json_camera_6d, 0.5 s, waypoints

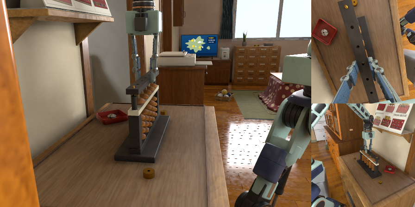R -31 -87 772, 1 96 28, 99 3 -17, 32. Base. Camera 339, -2 -96 -27
{"arm": {"position": [-0.031, -0.087, 0.772], "rotation": [0.170, -0.273, 0.947, 0.985, 0.034, -0.167], "gripper": 0.032}, "base": [0.000, 0.000, 0.000]}

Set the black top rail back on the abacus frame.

{"arm": {"position": [-0.030, -0.081, 0.773], "rotation": [0.169, -0.274, 0.947, 0.986, 0.034, -0.166], "gripper": 0.046}, "base": [0.000, 0.000, 0.000]}
